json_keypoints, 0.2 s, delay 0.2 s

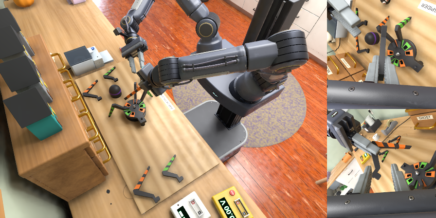R 523 -99 215, 32 91 -26, 71 -42 -57, 35. L 549 -7 212, 14 -62 -78, -29 72 -63, 9. Base. Camera 769 497 821, -31 -49 -82, -85 53 0
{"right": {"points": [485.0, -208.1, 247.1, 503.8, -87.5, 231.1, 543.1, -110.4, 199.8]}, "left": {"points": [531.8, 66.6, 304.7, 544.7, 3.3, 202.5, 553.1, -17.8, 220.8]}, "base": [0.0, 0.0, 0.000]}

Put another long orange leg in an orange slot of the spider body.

{"right": {"points": [468.6, -221.1, 233.5, 531.3, -123.4, 192.6, 554.1, -165.2, 164.7]}, "left": {"points": [564.9, 61.0, 282.9, 583.5, 17.2, 172.3, 593.4, 2.5, 181.6]}, "base": [-0.2, -0.1, 0.000]}
